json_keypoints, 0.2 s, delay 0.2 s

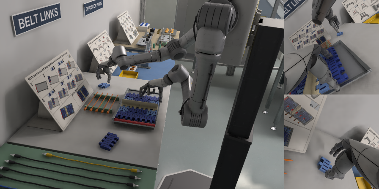R 744 -79 57, 4 0 -100, 99 -14 4, 60, tips 12 13 134, 26 89 135, 7 89 135, -11 43 72. L 384 -31 55, 17 0 -99, -95 -27 -16, 98, tips 9 7 134, 25 -106 137, 7 -108 135, -11 -47 60. Base. Camera -55 1087 729, 36 -80 -48, -90 -44 6
{"right": {"points": [739.5, -78.3, 177.1, 704.8, -73.2, 55.5, 784.2, -84.6, 58.9], "thumb": [12.3, 12.6, 134.0], "index": [25.7, 88.8, 135.3], "middle": [6.6, 89.4, 134.9], "ring": [-10.8, 43.3, 71.6]}, "left": {"points": [363.9, -30.5, 173.1, 327.9, -46.7, 45.4, 439.9, -14.9, 64.2], "thumb": [9.1, 7.3, 133.7], "index": [25.3, -105.6, 136.9], "middle": [7.2, -108.0, 135.3], "ring": [-10.9, -46.6, 60.0]}, "base": [0.0, 0.0, 0.000]}

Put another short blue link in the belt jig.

{"right": {"points": [740.0, -78.7, 167.8, 705.6, -73.8, 46.2, 784.8, -85.6, 49.7], "thumb": [12.7, 12.9, 134.2], "index": [25.7, 89.0, 135.3], "middle": [7.4, 89.1, 135.4], "ring": [-10.6, 43.8, 71.0]}, "left": {"points": [363.2, -30.4, 183.6, 326.6, -46.7, 55.7, 439.9, -14.6, 74.8], "thumb": [9.3, 7.5, 133.8], "index": [25.5, -107.2, 137.4], "middle": [7.2, -109.6, 136.1], "ring": [-10.9, -45.9, 60.1]}}
